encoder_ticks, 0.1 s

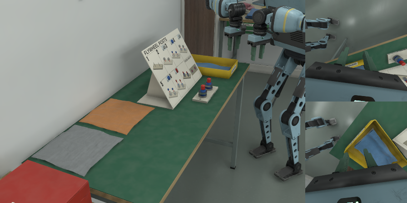R joints 103 19 -88 101 83 -92 -9, 441 -37 145, 0 -1 -100, 100 2 0, 44. L joints 102 38 -86 111 -98 91 -16, 445 149 144, 1 0 -100, 100 2 1, 43. Torso joints 455. Base. Camera 1628 1308 721, -40 -80 -46, -89 46 -4
3224,2267,1044,3201,2994,1006,1941,44,3203,2483,1068,3313,938,3081,1863,43,455,0,0,2048

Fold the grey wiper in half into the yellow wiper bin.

3224,2267,1044,3199,2994,1006,1940,44,3203,2483,1068,3311,938,3080,1862,43,455,12,22,2036
